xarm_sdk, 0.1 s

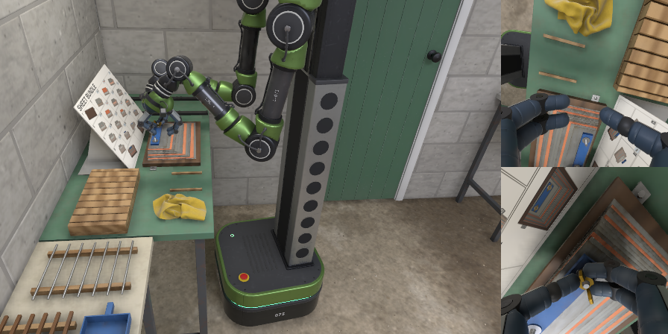R 460 -232 852, -10 2 -100, -78 -62 6, 6, tips 0 -13 128, 12 7 130, -12 12 130. L 444 76 979, 1 0 -100, 100 3 1, 33, tips 0 25 129, 12 -24 131, -12 -24 130. Base. Camera 437 1182 1583, -22 -80 -56, -97 23 5
right.set_servo_cartesian([460.1, -232.0, 851.9, 176.3, 4.3, -52.1])
right.set_gripper_position(38)
right.move_thumb(0.0, -13.3, 128.1)
right.move_index(11.5, 7.1, 130.2)
right.move_middle(-11.5, 11.7, 129.9)
left.set_servo_cartesian([444.0, 76.2, 979.1, 179.7, -0.2, 92.0])
left.set_gripper_position(219)
left.move_thumb(0.0, 25.5, 129.3)
left.move_index(11.5, -24.3, 130.7)
left.move_middle(-11.5, -23.9, 130.3)
base.move(0.0, 0.0, 0.0)

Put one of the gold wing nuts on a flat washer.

right.set_servo_cartesian([460.0, -232.0, 853.3, 176.3, 4.1, -52.1])
right.set_gripper_position(0)
right.move_thumb(0.0, -11.3, 127.2)
right.move_index(11.5, 6.1, 129.2)
right.move_middle(-11.5, 9.7, 128.9)
left.set_servo_cartesian([443.9, 76.2, 979.3, 179.7, -0.2, 92.0])
left.move_thumb(0.0, 25.6, 129.2)
left.move_index(11.5, -24.1, 130.8)
left.move_middle(-11.5, -24.0, 130.2)
